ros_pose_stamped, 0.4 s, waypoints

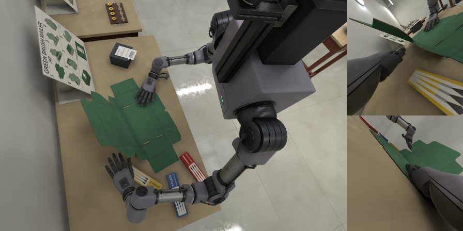R 329 -202 727, 23 37 -90, 36 83 43, 28, tips 52 105 74, 30 143 97, 5 153 102, -20 144 99, -44 123 85. L 470 245 812, 16 -27 -95, -36 88 -31, 30, tips 56 -104 74, 30 -143 97, 5 -153 102, -20 -144 98, -44 -120 88. Base. Camera 393 329 1718, -20 -37 -91, -98 12 17
right_pose: {position: {x: 0.3293, y: -0.2021, z: 0.7268}, orientation: {x: 0.206, y: 0.953, z: 0.209, w: 0.073}}
right_gripper: {position: 0.0282}
right_thumb: {thumb_x: 0.0518, thumb_y: 0.1051, thumb_z: 0.0741}
right_index: {index_x: 0.0303, index_y: 0.1432, index_z: 0.0965}
right_middle: {middle_x: 0.0050, middle_y: 0.1534, middle_z: 0.1018}
right_ring: {ring_x: -0.0200, ring_y: 0.1441, ring_z: 0.0987}
right_little: {little_x: -0.0445, little_y: 0.1228, little_z: 0.0847}
left_pose: {position: {x: 0.4702, y: 0.2448, z: 0.8118}, orientation: {x: -0.196, y: 0.968, z: -0.149, w: 0.054}}
left_gripper: {position: 0.0297}
left_thumb: {thumb_x: 0.0557, thumb_y: -0.1036, thumb_z: 0.0740}
left_index: {index_x: 0.0303, index_y: -0.1434, index_z: 0.0972}
left_middle: {middle_x: 0.0050, middle_y: -0.1532, middle_z: 0.1021}
left_ring: {ring_x: -0.0201, ring_y: -0.1443, ring_z: 0.0977}
left_little: {little_x: -0.0437, little_y: -0.1198, little_z: 0.0884}
base: {forward: 0.0000, left: 0.0000, turn_left: 0.000}

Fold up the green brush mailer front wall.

right_pose: {position: {x: 0.3279, y: -0.2050, z: 0.7783}, orientation: {x: 0.212, y: 0.958, z: 0.182, w: 0.069}}
right_gripper: {position: 0.0180}
right_thumb: {thumb_x: 0.0539, thumb_y: 0.1050, thumb_z: 0.0742}
right_index: {index_x: 0.0281, index_y: 0.1278, index_z: 0.1112}
right_middle: {middle_x: 0.0050, middle_y: 0.1493, middle_z: 0.1059}
right_ring: {ring_x: -0.0199, ring_y: 0.1427, ring_z: 0.0993}
right_little: {little_x: -0.0442, little_y: 0.1239, little_z: 0.0840}
left_pose: {position: {x: 0.4697, y: 0.2449, z: 0.8116}, orientation: {x: -0.196, y: 0.968, z: -0.149, w: 0.054}}
left_gripper: {position: 0.0302}
left_index: {index_x: 0.0301, index_y: -0.1429, index_z: 0.0970}
left_middle: {middle_x: 0.0050, middle_y: -0.1540, middle_z: 0.1014}
left_ring: {ring_x: -0.0205, ring_y: -0.1444, ring_z: 0.0976}
left_little: {little_x: -0.0438, little_y: -0.1221, little_z: 0.0850}
base: {forward: 0.0001, left: 0.0000, turn_left: 0.000}
